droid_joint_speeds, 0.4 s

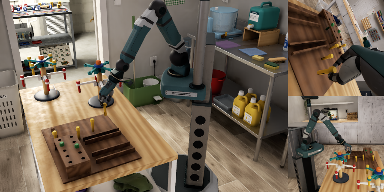R joints -41 22 126 -7 -23, 440 329 148, 22 -13 -97, 51 86 0, 9, tips 15 29 124, 15 63 125, 7 44 64. Torso joints 668. Base. Camera -40 1785 978, 15 -88 -46, -98 -17 0

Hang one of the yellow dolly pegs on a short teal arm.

[0.34, -0.67, 0.21, 0.45, 0.00, 1.00, 0.000, 0.000, 0.000, 0.000, 0.000, 0.000, 0.000, 0.003, -0.002, 0.000, 0.000, 0.000, 0.000]
